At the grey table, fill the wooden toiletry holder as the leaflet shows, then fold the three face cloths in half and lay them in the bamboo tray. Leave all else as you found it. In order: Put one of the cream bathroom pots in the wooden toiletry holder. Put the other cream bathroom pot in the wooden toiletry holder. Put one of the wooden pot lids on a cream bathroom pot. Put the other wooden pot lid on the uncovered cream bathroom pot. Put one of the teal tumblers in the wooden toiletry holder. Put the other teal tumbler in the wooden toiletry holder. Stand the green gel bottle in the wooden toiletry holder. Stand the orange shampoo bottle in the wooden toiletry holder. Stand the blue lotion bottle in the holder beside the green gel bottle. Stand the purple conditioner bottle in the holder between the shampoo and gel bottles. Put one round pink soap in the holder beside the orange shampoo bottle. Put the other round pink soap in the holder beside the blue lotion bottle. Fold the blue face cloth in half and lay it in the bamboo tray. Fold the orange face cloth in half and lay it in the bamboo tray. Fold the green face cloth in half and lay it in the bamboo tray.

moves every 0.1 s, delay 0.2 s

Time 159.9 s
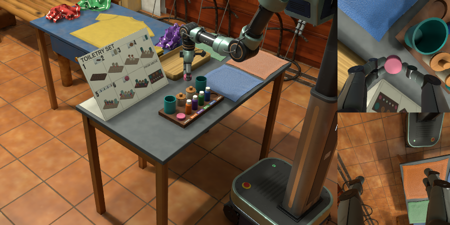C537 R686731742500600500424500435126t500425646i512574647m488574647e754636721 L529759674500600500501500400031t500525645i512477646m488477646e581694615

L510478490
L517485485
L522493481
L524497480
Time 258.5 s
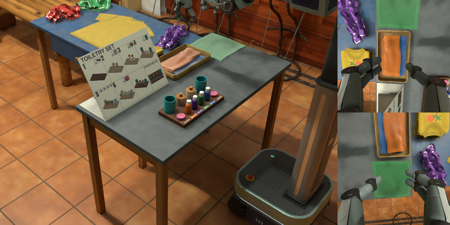C537 R564718772482597487426495567052t500465645i512534647m488534647e638662732 L529718734511598518574505433052t500535645i512466646m488466646e574663663

B501486500
B501470500
B500455500
B500446500
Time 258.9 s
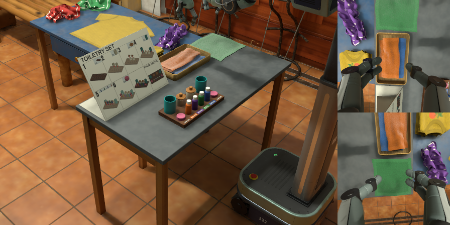C537 R565719775483598488425496567052t500465645i512534647m488534647e643662737 L531719736512597519574504433052t500535645i512466646m488466646e580663667

B499440500
B499441500
B500448500
B501460500
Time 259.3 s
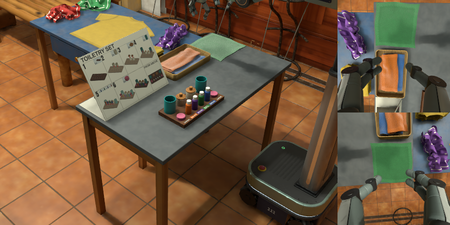C537 R586719795482597487426495567052t500465645i512534647m488534647e660663755 L551718757511598518574504433052t500535645i512466646m488466646e597663686

B500473500
B500487500
hold
hold
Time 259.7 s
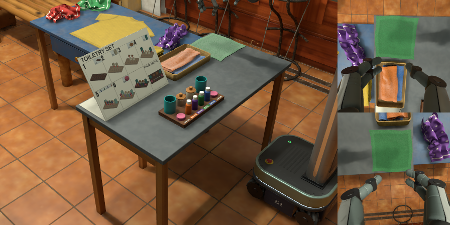C537 R593719805482598487426495567052t500465645i512534647m488534647e669663765 L559719767511598518574504433052t500535645i512466646m488466646e605663695

hold
hold
hold
hold
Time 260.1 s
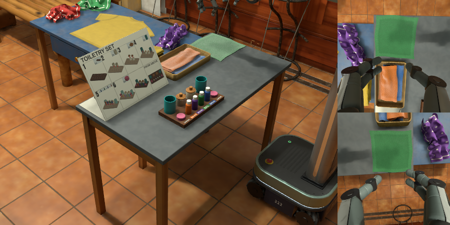C537 R592719803482598487426495567052t500465645i512534647m488534647e668663765 L558719765511598519574504433052t500535645i512466646m488466646e605663695

hold
hold
hold
hold
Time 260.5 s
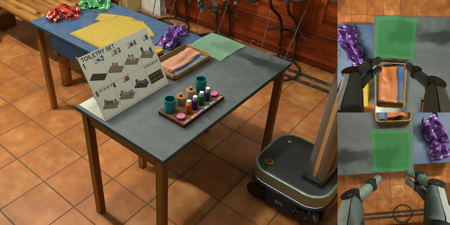C537 R593719804482598487426495567052t500465645i512534647m488534647e669663765 L558718766511598519574504433052t500535645i512466646m488466646e605663695

R502503499e499500502 L501503499e498500501
R502509499e499506502 L502508499e498506501
R502514499e499512502 L502513499e498512501
R501518499e498515502 L501519499e498516501
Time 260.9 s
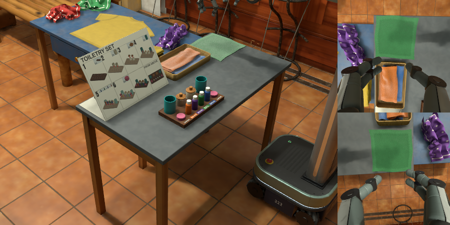C537 R593722804482598487426495567052t500465645i512534647m488534647e669665765 L558721766511598519574504433052t500535645i512466646m488466646e605665695

R501522499e498517503 L501523499e497517501
R501523499e499517503 L501523499e498517501
R501521499e499517502 L501520499e498517501
R502519499e499517502 L501518499e498517501
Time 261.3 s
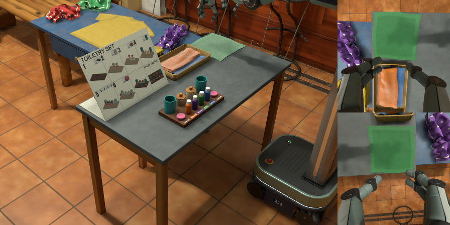C537 R593731804482598487426495567052t500465645i512534647m488534647e669673765 L558730766511598518574504433052t500535645i512466646m488466646e605674695

R502518499e499517502 L501518498e498517501
R502519499e499517502 L501519498e498517501
R501519499e498516502 L501519499e498517501
R501519499e498517502 L501519499e498517501
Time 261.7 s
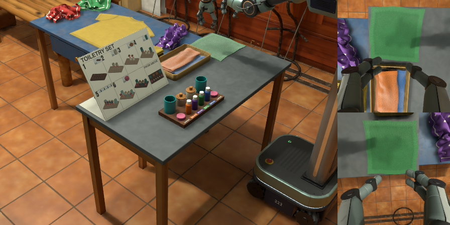C537 R593740804482598487426495567052t500465645i512534647m488534647e669682765 L558739766511598519574504433052t500535645i512466646m488466646e605683695

R501519499e499517502 L501519499e498517501
R501518499e499517502 L502519499e498518501
R501518499e499518502 L501519499e498518501
R501520499e499519502 L501520499e498518501
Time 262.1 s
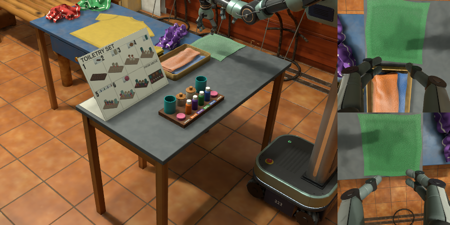C537 R593749804482598487426495567052t500465645i512534647m488534647e669691765 L558748766511598519574504433052t500535645i512466646m488466646e605692695

R502522498e499519502 L501521499e498519501
R501520499e499518502 L501520499e498518501
R501521499e499519502 L502521499e498519501
R501520499e499519502 L501521499e498519501
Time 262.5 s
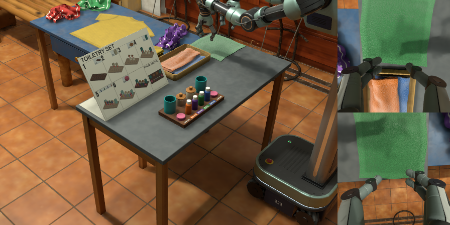C537 R593758804482598487426495567052t500465645i512534647m488534647e669700765 L558758766511598519574504433052t500535645i512466646m488466646e605701695

R502519499e499519501 L501519499e498519501
R502516499e499519501 L501516498e498519501
R501512499e499515501 L501511498e499516501
R501506499e498508502 L501506499e498508501
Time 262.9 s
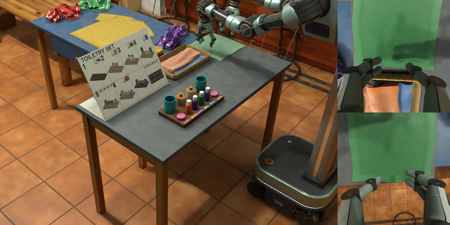C537 R593767804482598487426495567052t500465645i512534647m488534647e669710765 L558767766511598519574504433052t500535645i512466646m488466646e605710695

R501500499
L502499499
hold
hold
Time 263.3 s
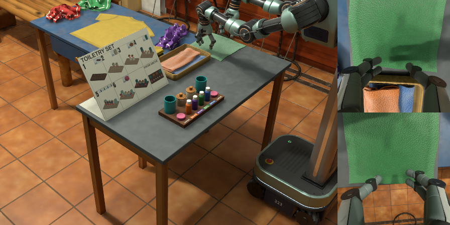C537 R593768804482598487426495567052t500465645i512534647m488534647e669713765 L558768766511598519574504433052t500535645i512466646m488466646e605713695

hold
R501501500 L501501500
R501503501 L501503501
R502505502 L501505502
R502506502 L501506503501500501500
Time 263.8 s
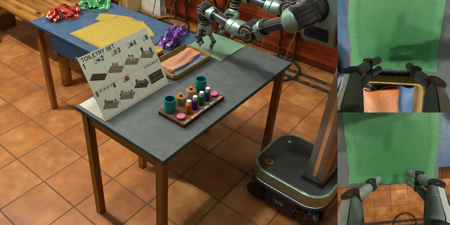C537 R593769804482598487426495567052t500465645i512534647m488534647e668712765 L558769766511598519574504433052t500535645i512466646m488466646e605713695

R501507502500501501500 L500507503
R501507501 L501508502
R502507500 L501507501
R502507500 L501507500
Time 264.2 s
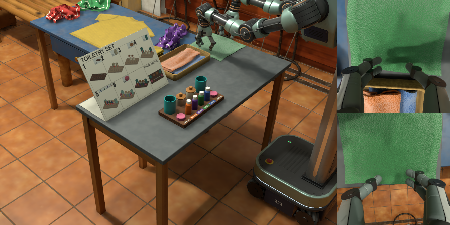C537 R593772805482597487426495567052t500465645i512534647m488534647e669712766 L558772768511598519574505433052t500535645i512466646m488466646e604711696

R501506500 L501506499
R501503499 L501504499
R501501499 L501502498
hold
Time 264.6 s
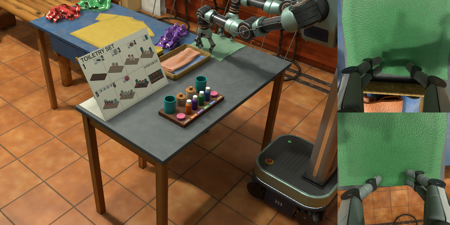C537 R593776806482597487426495567052t500465645i512534647m488534647e669712767 L558776768511598519574505433052t500535645i512466646m488466646e604711696

hold
hold
R502500498 L502500499
R502501498 L502501499
R501502498 L502501500
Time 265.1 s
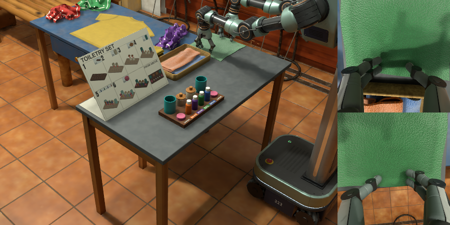C537 R593776806481597487426495567052t500465645i512534647m488534647e669712767 L558776768511598519574505433052t500535645i512466646m488466646e604711696

R500502499 L502502500
R500502498
hold
R500503498 L502502500
